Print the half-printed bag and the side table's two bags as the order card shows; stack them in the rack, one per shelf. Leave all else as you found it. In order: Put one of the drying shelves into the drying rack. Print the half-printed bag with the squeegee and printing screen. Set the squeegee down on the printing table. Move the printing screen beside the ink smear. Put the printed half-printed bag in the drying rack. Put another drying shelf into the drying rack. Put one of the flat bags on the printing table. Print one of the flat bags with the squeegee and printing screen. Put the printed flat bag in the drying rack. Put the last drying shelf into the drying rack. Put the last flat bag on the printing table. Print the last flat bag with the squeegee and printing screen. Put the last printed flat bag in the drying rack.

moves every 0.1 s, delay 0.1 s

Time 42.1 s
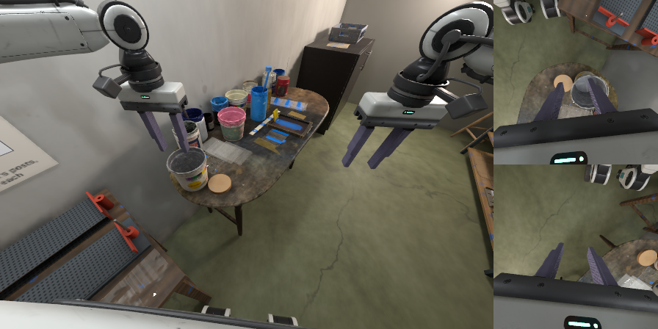C547 R573577325500600500401500511054e623522264 L451577341500600500401500511054e396509295 E506547

B500500426
B500500429
B500500432
B500500436
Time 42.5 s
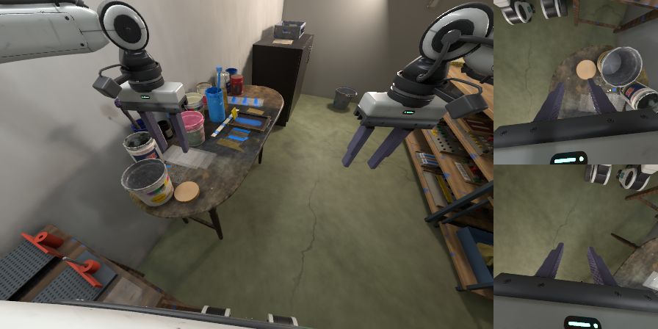C547 R573577325500600500401500511054e621522268 L451577341500600500401500511054e394509292 E506547

B500500441
B500500446
B500500450
L499500499 B500500456
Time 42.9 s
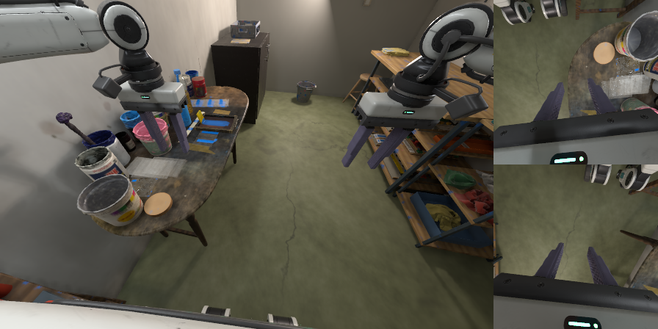C547 R573577325500600500401500511054e621522268 L451577341500600500401500511054e394509292 E506547

B500500462
B500500468
B500500473
R499500501 B500500480
